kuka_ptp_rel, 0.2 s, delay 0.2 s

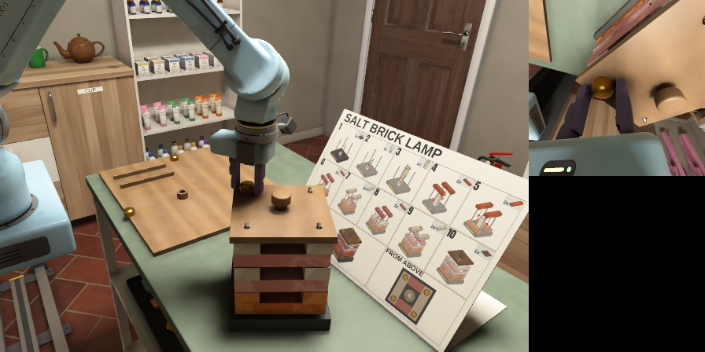R joints 36 34 -6 101 -9 53 90, 456 -330 208, 0 0 -100, 53 -85 0, 33. Torso joints 575. Base. Camera 119 -842 544, 51 73 -46, 83 -56 2

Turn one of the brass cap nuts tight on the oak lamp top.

PTP_REL {A1 3.51, A2 -0.06, A3 5.96, A4 0.62, A5 -4.74, A6 -0.12, A7 -20.03}
